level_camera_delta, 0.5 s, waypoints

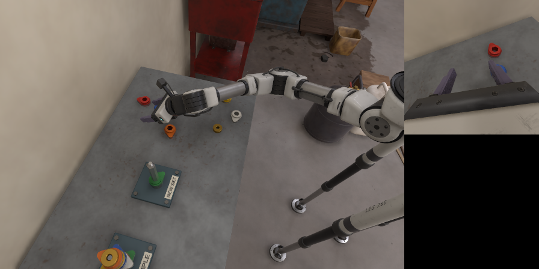R -164 677 536, -73 61 31, 39 0 92, 75. Base. Camera 753, 3 84 54, 100 -4 0

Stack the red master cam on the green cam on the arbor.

R475523587501545503500 B500500500
